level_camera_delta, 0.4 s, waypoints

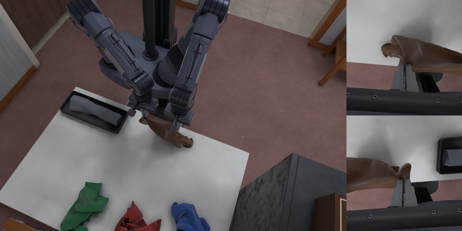R -79 951 515, 0 100 0, -93 0 37, 3. L 61 951 462, 0 100 0, -93 0 37, 3. Base. Camera 1940, 4 88 47, 100 -5 0

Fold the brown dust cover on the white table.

R474526472500500500497 L475526471500500500498 B500500500
